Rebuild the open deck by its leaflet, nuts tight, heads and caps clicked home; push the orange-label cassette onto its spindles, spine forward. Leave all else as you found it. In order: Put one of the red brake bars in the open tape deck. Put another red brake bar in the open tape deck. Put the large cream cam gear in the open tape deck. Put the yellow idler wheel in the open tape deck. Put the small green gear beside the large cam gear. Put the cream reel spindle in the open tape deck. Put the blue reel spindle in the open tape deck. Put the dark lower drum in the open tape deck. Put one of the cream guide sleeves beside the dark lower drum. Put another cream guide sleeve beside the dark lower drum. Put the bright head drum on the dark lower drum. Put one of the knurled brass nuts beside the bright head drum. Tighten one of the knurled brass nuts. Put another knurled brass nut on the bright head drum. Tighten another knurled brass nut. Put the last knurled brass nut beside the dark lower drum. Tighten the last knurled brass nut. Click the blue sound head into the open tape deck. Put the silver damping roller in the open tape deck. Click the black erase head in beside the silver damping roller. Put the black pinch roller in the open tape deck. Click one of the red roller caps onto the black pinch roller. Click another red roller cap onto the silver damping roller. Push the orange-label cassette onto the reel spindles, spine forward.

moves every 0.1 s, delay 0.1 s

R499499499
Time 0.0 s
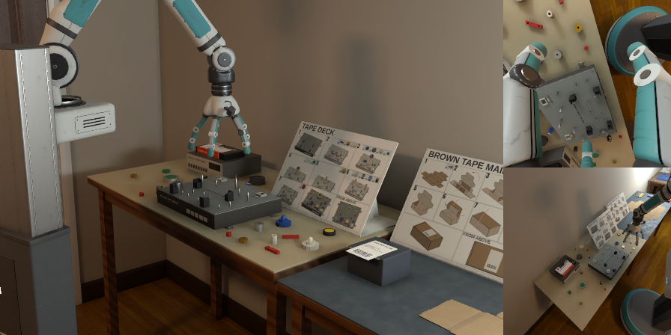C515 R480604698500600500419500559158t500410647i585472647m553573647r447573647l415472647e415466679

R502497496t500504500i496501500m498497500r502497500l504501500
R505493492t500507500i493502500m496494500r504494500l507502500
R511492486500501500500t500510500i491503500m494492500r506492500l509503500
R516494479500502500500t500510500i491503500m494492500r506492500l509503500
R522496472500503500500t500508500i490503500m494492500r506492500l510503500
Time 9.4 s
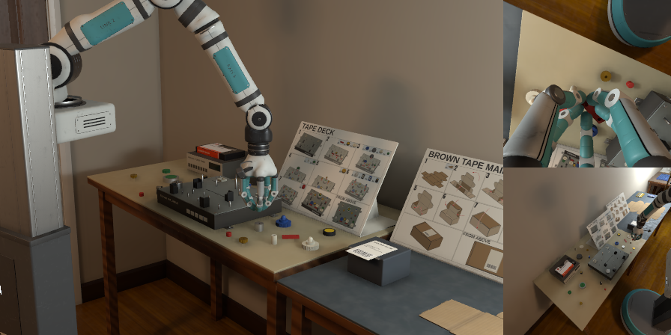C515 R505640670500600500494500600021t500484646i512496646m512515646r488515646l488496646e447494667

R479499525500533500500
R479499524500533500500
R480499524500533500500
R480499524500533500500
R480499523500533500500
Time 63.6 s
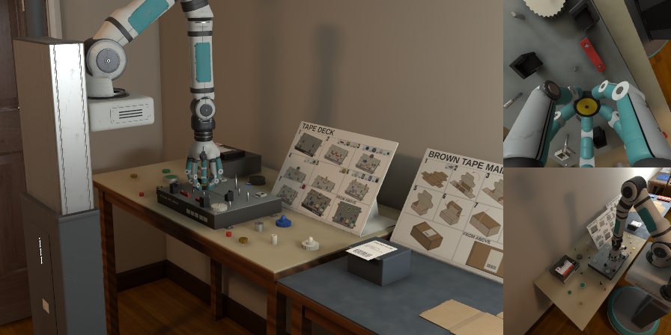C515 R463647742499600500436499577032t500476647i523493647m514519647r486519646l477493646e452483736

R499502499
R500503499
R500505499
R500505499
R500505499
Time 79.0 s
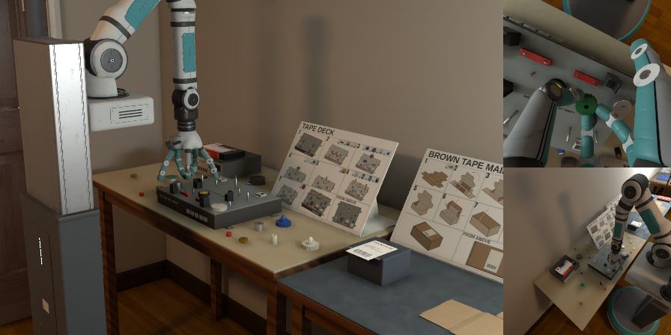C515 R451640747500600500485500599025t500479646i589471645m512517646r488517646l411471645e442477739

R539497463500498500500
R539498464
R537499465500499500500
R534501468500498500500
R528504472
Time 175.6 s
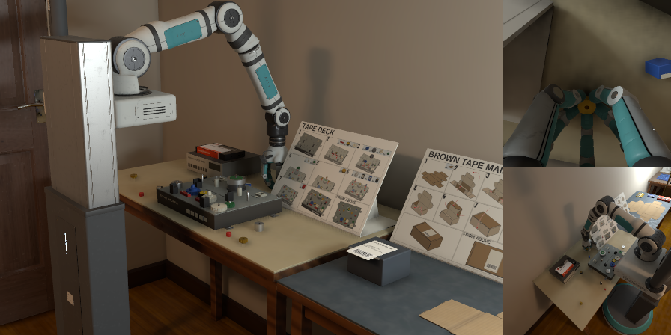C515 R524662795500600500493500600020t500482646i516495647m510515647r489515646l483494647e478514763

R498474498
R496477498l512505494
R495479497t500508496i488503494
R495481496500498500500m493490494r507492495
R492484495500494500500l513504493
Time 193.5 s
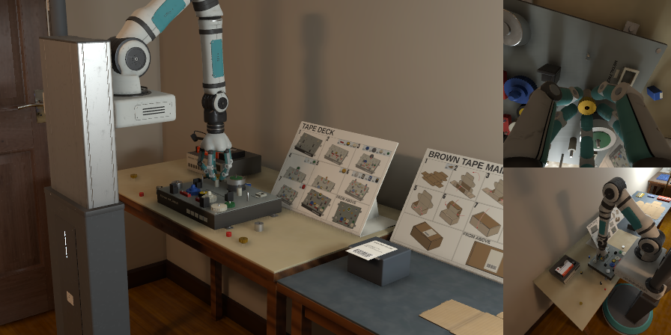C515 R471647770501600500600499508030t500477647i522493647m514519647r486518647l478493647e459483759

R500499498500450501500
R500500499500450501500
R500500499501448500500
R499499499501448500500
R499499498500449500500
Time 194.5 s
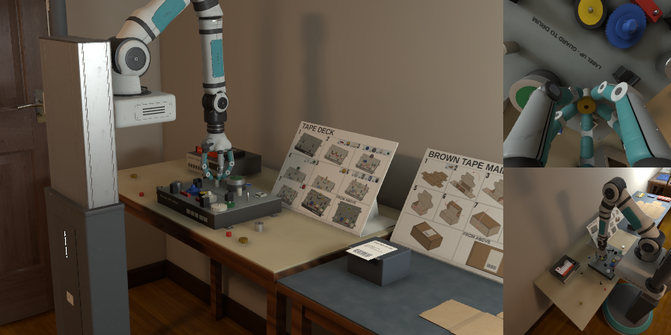C515 R471647770500600500456500590030t500477647i522493647m514519647r486518647l478493647e459483759

R500500499500449500500
R500500498501449500500
R500499498501449500500
R500499499500450501500
R500499499500449501500
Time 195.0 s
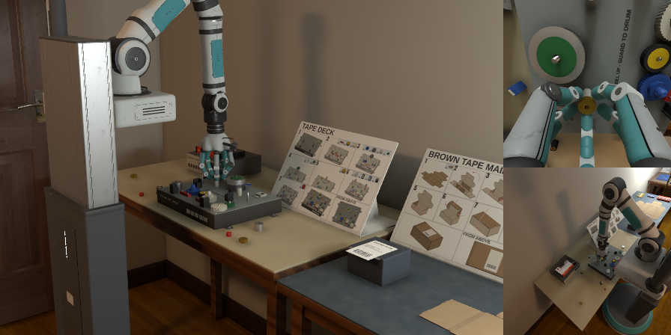C515 R471647770501600500401501513030t500477647i522493647m514519647r486518647l478493647e459483759

R500499499500454500500
R499499499501473500500
R499499499501491500500
hold
hold
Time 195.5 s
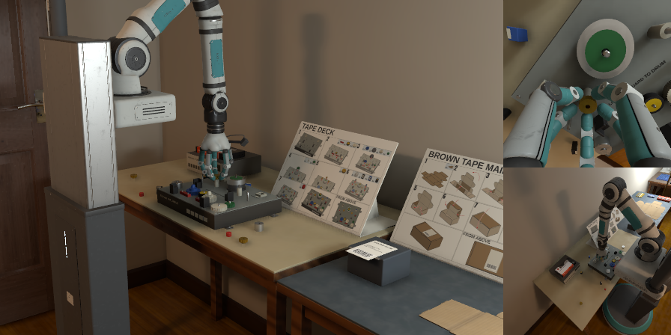C515 R471647770500600500412500452030t500477647i522493647m514519647r486518647l478493647e459483759

R500500499500505500500t500502500i497501500m498498500r502498500l503501500
R500500499500513500500t500505500i495502500m497496500r504496500l506502500
R500499498500529500500t500505500i495502500m497496500r504496500
R500499498500544500500t500505500i494502500m497495500r504495500l506502500
R499499499500551500500t500501500i498501499m499499499r501498499l502500499
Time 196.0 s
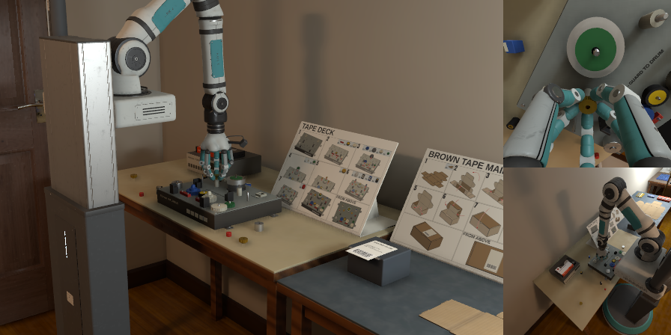C515 R471647770500600500403500474023t500481647i519493647m512516647r489516647l482495647e459483759

R499500499500552500500t500504498i493503496m496495497r503494496l508502496
R499500499500552500500t500508495i488505492m492491493r506490493l512503492
R500500499500552500500t500511494i485506491m491489492r508488492l515505491
R500499498500552500500
R499499499500552500500i486505492m492490493l514504492
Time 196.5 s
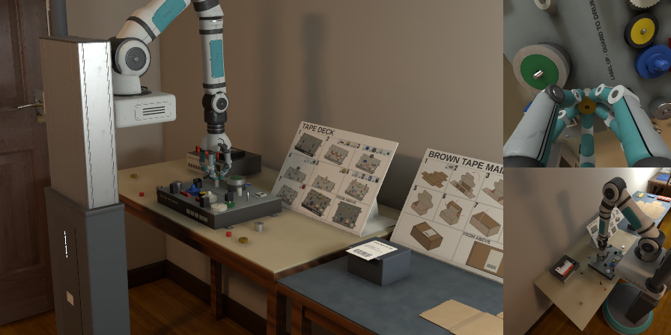C515 R471647770500600501425500566019t500482647i518494647m511514646r490514646l484495647e459484759

R499499499500552501500i486504492
R499499499500552501500
R499499499500552500500
R499499499499552500500
R499499499499552500500
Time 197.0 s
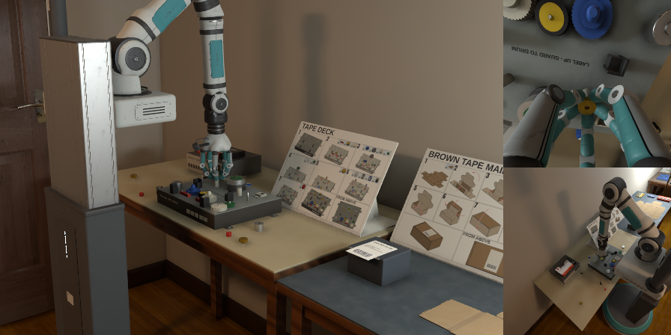C515 R471647770500600501514499599019t500482646i517494646m510514646r490515646l483495647e459484758

R499499499500554500500
R499499499500555500500
R499499499500553500500
R499499499500552500500i486504493r506487493
R499499499500552500500
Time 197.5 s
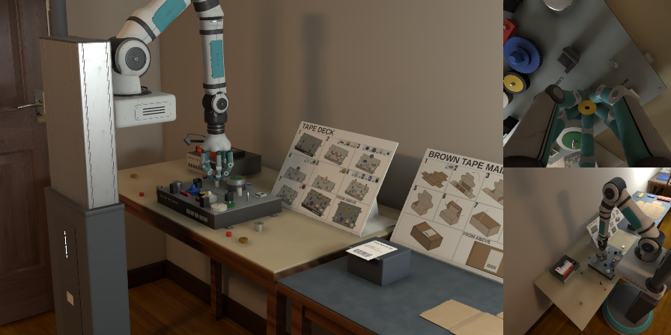C515 R471647770500600501591500541019t500482646i517494646m510514646r490515646l483495647e459484759

R500499499500552500500
R500499499500552500500
R500499500500552500500
R500499499500552500500
R500499499500552500500
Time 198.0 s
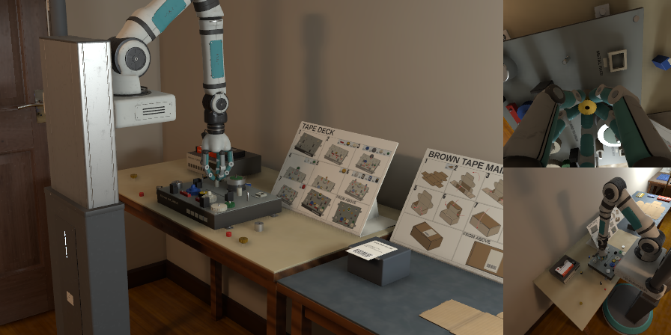C515 R471647769500600501584500446019t500482646i517494647m510514646r490514647l484495647e459484759

R500499499500552500500
R500499499500552500500
R500499499499552500500
R500499499499552500500
R500499499500553500500
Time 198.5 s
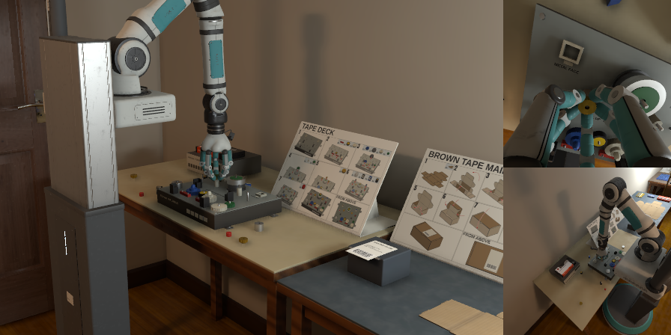C515 R471647769500600501502501400019t500482646i517494647m510514646r490514646l484495647e459484758

R500499499500553500500
R500499499500539500500i486503492m493490494r508488492l514505492
R500499499500517500500
hold
hold
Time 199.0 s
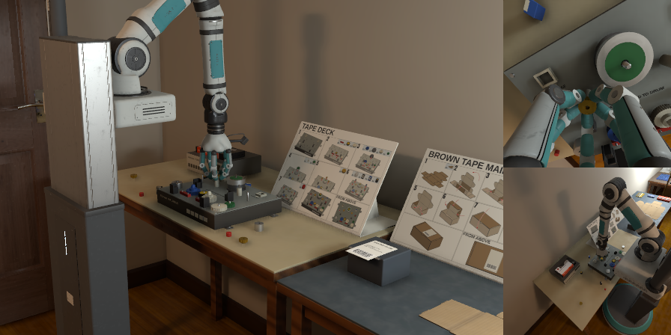C515 R471647770500600501432500426019t500482646i517494647m511514646r490514646l483495647e459484759

Rt500507496i490502495m494493496r505491495l510503495
R500499498500498500500t500502499i497501499m498498499r501497499l503501499
R500499498500494500500t500499500i501500500m501500500r500501500l499500500
R500499499500489500500m501500500
R500499499500474500500t500499500m501501500r500501500
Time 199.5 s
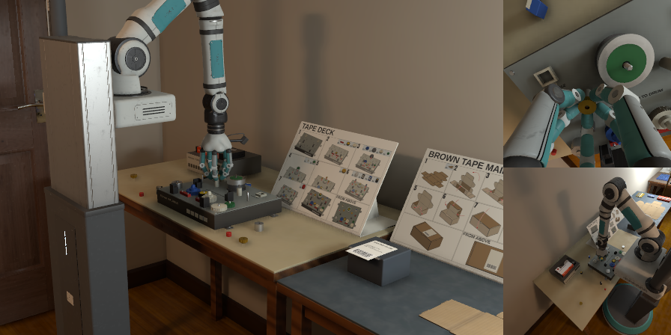C515 R471647770500600501437500422022t500481647i519494647m511515647r489516647l482494647e459484759

R500500498500458499500i501499499l499500499
R500500498500451499500t500497499i503498499m502502499r498503499l497499499
R500499499500450500500i503499500
R500499499500450500500t500498500
R500499499500450500500
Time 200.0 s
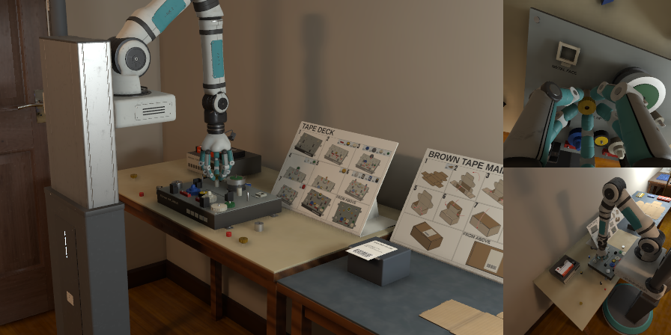C515 R471647770501600500514500401028t500478646i521492646m513517646r488518646l479494646e459484759

R499499498500450500500
R500499499500449501500
R500500499500450501500
R500500499501449500500
R500499498501449500500
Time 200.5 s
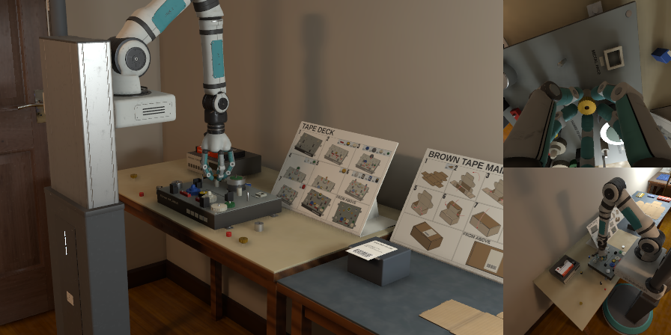C515 R471647770500600500589500455029t500477647i522493647m514518646r487519646l479493646e459484759

R500499498500450500500
R500499499500450500500
R499499499500449500500
R499499499500449500500
R500500499500450500500
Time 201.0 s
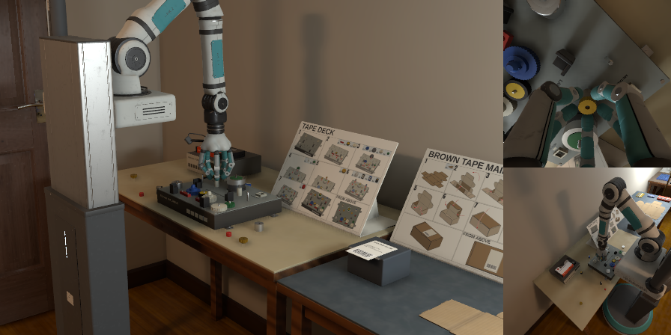C515 R471647769501600500588499548029t500477647i522493647m514518646r487519646l479493646e459484759

R500500499500450501500
R500499499500450501500
R500499499500449500500
R500499499501449500500
R500499499500450500500
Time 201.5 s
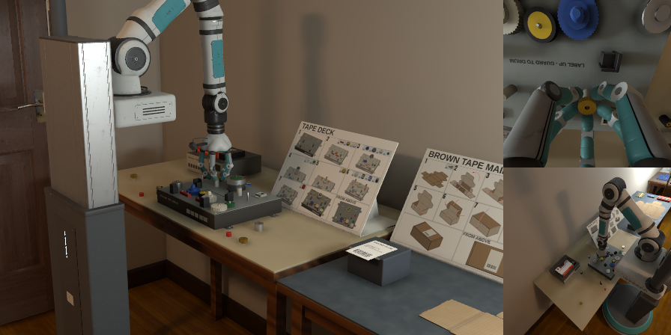C515 R471647770501600500510500599029t500477647i522493647m514518646r487519646l479493646e459484759

R500499499500450500500
R500499499500450500500
R500499498500450501500
R500499498500450501500
R500499499501449500500
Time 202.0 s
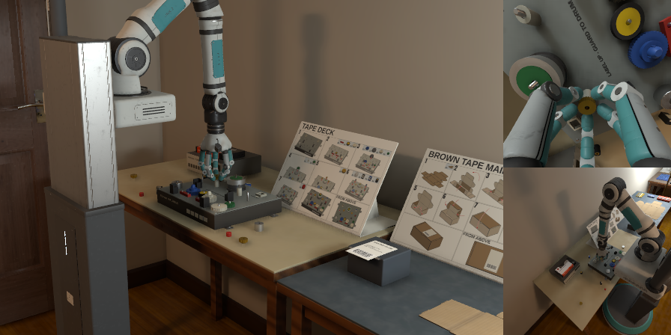C515 R471647769500600500425500566029t500477647i522493647m514518646r487519646l479493646e459484759

R500499499501449500500
R499500499500449500500
R500500499500450500500
R500499499500455500500
R500499499501473500500
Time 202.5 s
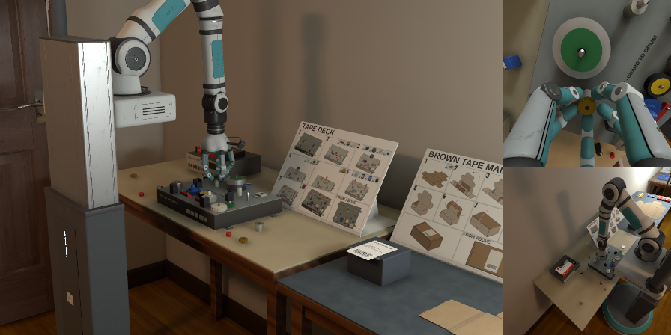C515 R471647770501600500403501476029t500477647i522493647m514518646r487519646l479493646e459484759

hold
R500499498500499501500
hold
hold
hold
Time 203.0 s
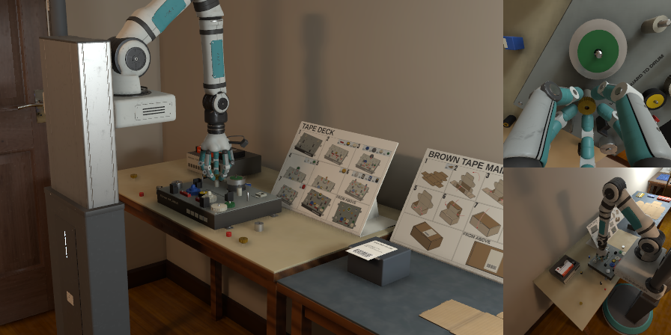C515 R471647769500600500408500461029t500477647i522493647m514518646r487519646l479493646e459484759

R499500499501505500500t500502500i498501500m499500500r500499500l501500500
R499500499501513500500t500505500i496502500m498497500r502497500l504501500
R500499499500529500500t500505500i495502500
R500499499500544500500t500505500i495502500m498497500r502497500l504501500
R500499498500551500500t500499500i497501500m497497501r502496501l504501501
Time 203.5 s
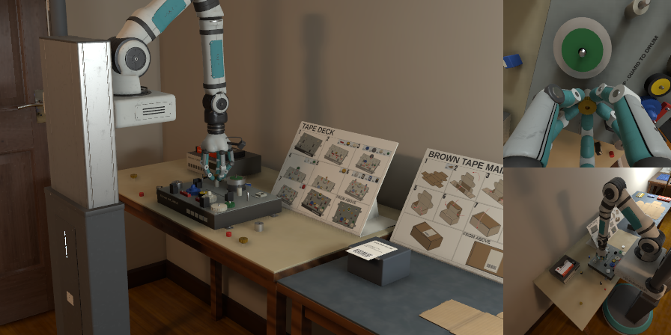C515 R471647770500600501400500493024t500481647i518494647m512516646r488517646l482494646e459484759

R499499498500552500500i500501499m500501500r502496500l500499500
R499500499500552500500t500504498i496502498m498498498r501498498l503501498
R500500499500552500500t500509497i490504495m495494495r504494495l509503495
R500500499499552500500t500512494i485506492m492490493r507490492l514504492
R500499499499552500500i485506492m492489494r507488493
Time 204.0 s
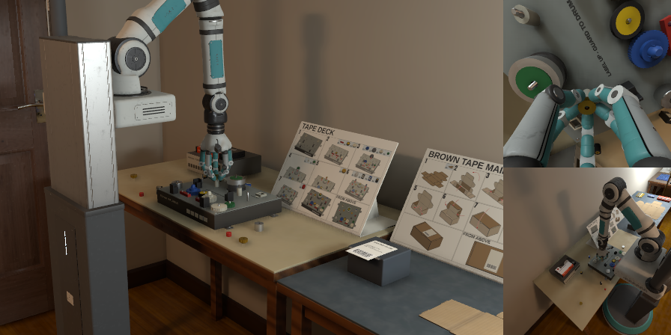C515 R471647769500600501439499579021t500482647i517494647m511515646r490516646l482495647e459484758

R500499499500554500500t500510495l514503493
R500499500500555500500l513503493
R500499499500553500500m493489493
R500499499500552500500
R500499499500553500500
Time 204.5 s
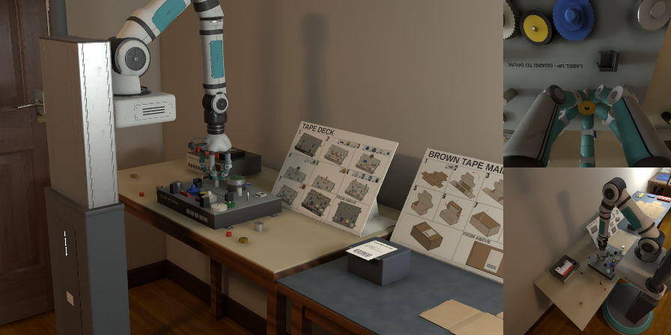C515 R471647769500600501534499594019t500483647i517494647m510514646r490515646l483495646e459484759

R500499499500553500500
R500499499500552500500
R500499499500552500500
R500499499500553500500m493490493r506489494l513505493
R500499499500553500500
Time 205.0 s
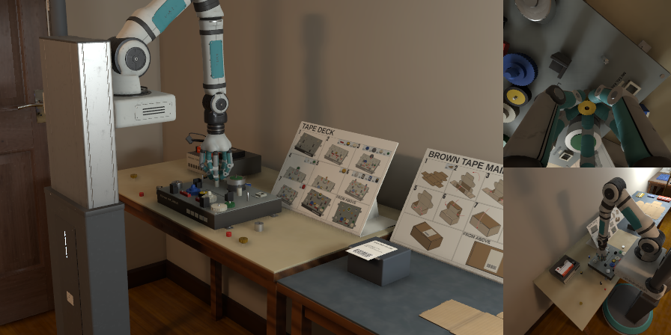C515 R471647770500600501598500522019t500483647i516494647m510514646r490515646l483495646e459484759

R500499499500552500500
R500498498499552500500
R500498498499552500500
R500499499500554500500
R499499498500554500500
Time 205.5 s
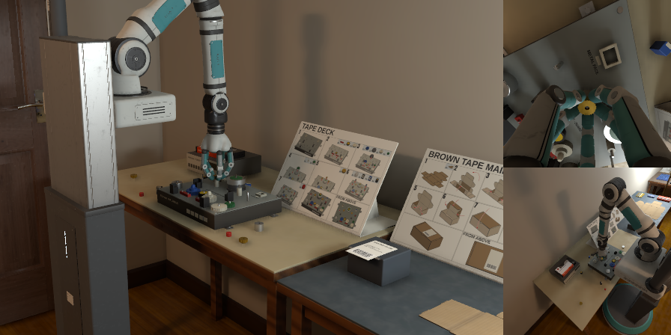C515 R471647770500600500572500431020t500483647i517494647m510514646r490516646l483495646e459484759

R499498498500553500500
R499499498500552500500
R499499498499552500500
R499498499499552500500
R499499499500553500500
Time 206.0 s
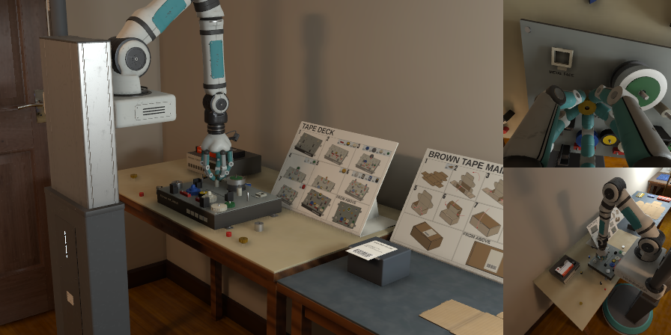C515 R471647770500600501480501402020t500483647i517494647m510514646r490516646l483495646e459484759

R499499499500544500500
R499498499500522500500t500511494i485505491m492490493r504488494l512504493
hold
hold
Rt500509495i488504493m494491494r504491495l510503495
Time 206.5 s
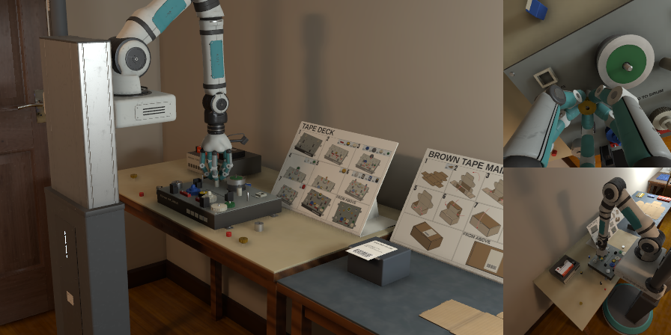C515 R471647770500600501435501424020t500483647i516494647m510515646r490515646l483495646e459484759

R499498499499497500500t500503498i495502497m498497498r502497498l504501498
R499498499499494500500t500499500i501500500m501500500r500501500l499500500
R499499499500488500500m501500500
R499499499500473500500m501500500r500501500
R499499499500458500500t500499500i500499500m501500500r499501500l499500500
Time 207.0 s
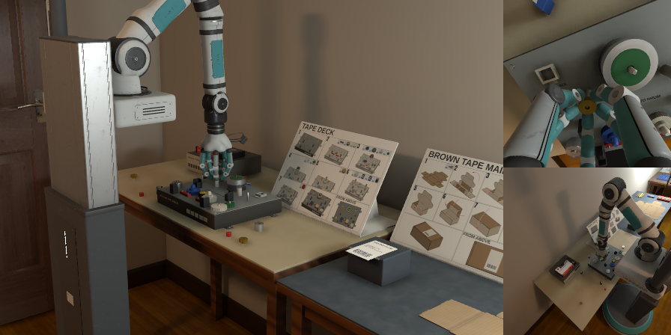C515 R471647770500600500447500415023t500481647i519494647m511516646r489517646l481494647e459484759

R500499499500450500500t500498500i502499500m502502500r498502500l497500500
R500499498500448500500t500497499i503498499m502503499r498503500l497499500
R500499499501448500500m501502500r499502500
R500499499501447500500t500498500r499500500
R500500499500447501500i501500500m500500501
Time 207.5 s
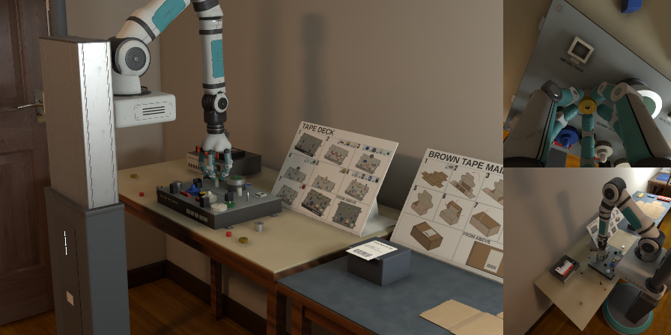C515 R471647770501600500539500408029t500478646i521493646m513519646r487519646l479494647e459484759

R500500499500448501500l500499500
R500499499500448500500
R499499498500447500500
R499499498500447500500
R500499499500448500500
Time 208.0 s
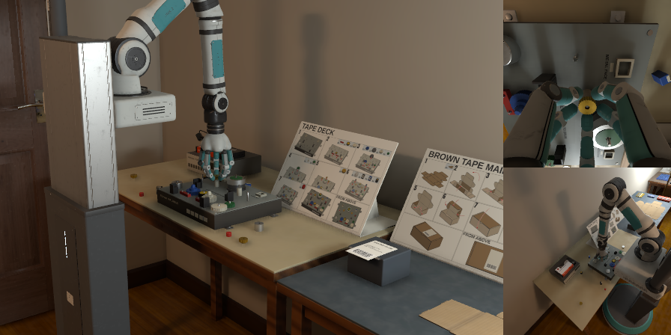C515 R471647770500600500599500484029t500477647i522493646m513519647r487518646l479493647e459484759

R500499499501448500500
R500500499500447501500
R500500499500447501500
R500499499500447500500
R500499498501448500500
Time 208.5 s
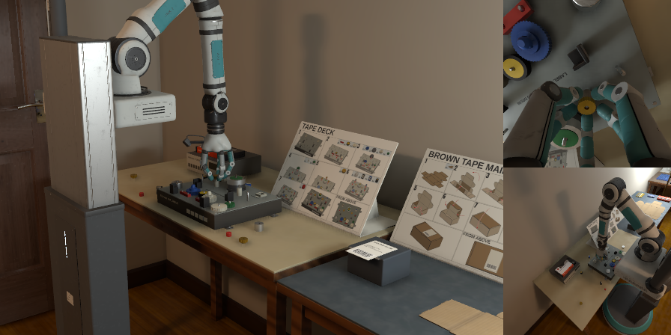C515 R471647770500600500566500575029t500477647i522493646m513519647r487518646l479493647e459484759

R500499499500448500500
R500499499500447500500
R500499499500447500500
R500499499500448501500
R500499499500448501500
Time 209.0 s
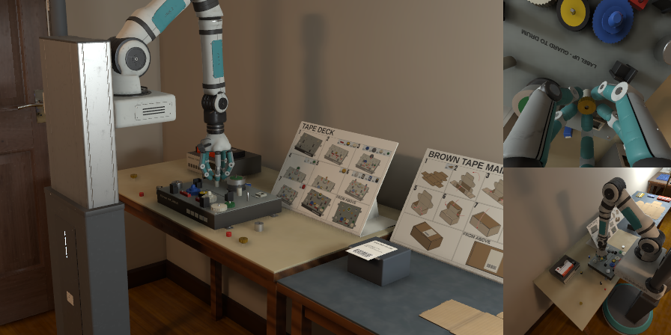C515 R471647770501600500473500596029t500477647i522493646m513519647r487518646l479493647e459484759

R500499499501447500500
R500499499501447500500
R500499499500447500500
R500499499500447500500
R499500498500447500500
